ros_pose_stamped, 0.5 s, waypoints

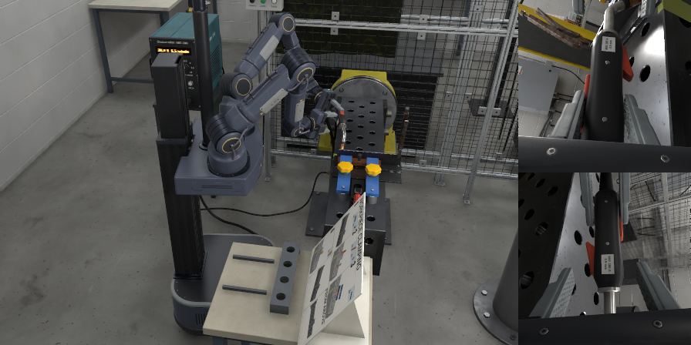R 450 125 207, 68 67 -29, 34 6 94, 66. L 493 229 192, 55 -82 -18, -33 -1 -94, 39. Base. Camera 278 -1718 1177, -5 83 -55, 100 5 -2
right_pose: {position: {x: 0.4496, y: 0.1254, z: 0.2070}, orientation: {x: 0.384, y: 0.707, z: 0.568, w: 0.175}}
right_gripper: {position: 0.0657}
left_pose: {position: {x: 0.4933, y: 0.2293, z: 0.1924}, orientation: {x: -0.325, y: 0.696, z: -0.633, w: 0.099}}
left_gripper: {position: 0.0391}
base: {forward: 0.0000, left: 0.0000, turn_left: 0.000}

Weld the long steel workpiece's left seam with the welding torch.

right_pose: {position: {x: 0.4976, y: 0.1701, z: 0.1902}, orientation: {x: 0.384, y: 0.686, z: 0.589, w: 0.187}}
left_pose: {position: {x: 0.4926, y: 0.2294, z: 0.1955}, orientation: {x: -0.315, y: 0.695, z: -0.638, w: 0.103}}
left_gripper: {position: 0.0004}
base: {forward: -0.0001, left: 0.0000, turn_left: 0.000}
